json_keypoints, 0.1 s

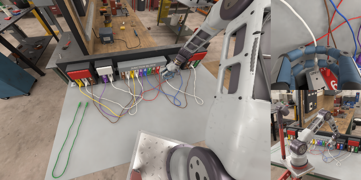R 801 123 37, -15 31 -94, -42 84 34, 0, tips 19 -7 129, 18 5 129, -18 10 129, -18 -11 129. Base. Head 16 55. Camera 243 210 594, 55 16 -82, 28 -96 0
{"arm": {"points": [819.0, 86.2, 149.8, 805.0, 115.0, 33.7, 796.6, 131.8, 40.6], "thumb": [18.9, -6.7, 129.3], "index": [18.4, 5.2, 129.5], "middle": [-18.4, 10.3, 128.9], "ring": [-18.4, -10.8, 128.8]}, "base": [0.0, 0.0, 0.000], "head": [0.282, 0.962]}

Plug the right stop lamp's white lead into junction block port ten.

{"arm": {"points": [836.3, 94.7, 149.0, 822.0, 123.4, 32.9, 813.7, 140.2, 39.9], "thumb": [18.8, 10.0, 116.2], "index": [18.4, -21.0, 107.3], "middle": [-18.4, -15.0, 109.4], "ring": [-18.4, 15.2, 109.5]}, "base": [-0.1, 0.0, 0.000]}
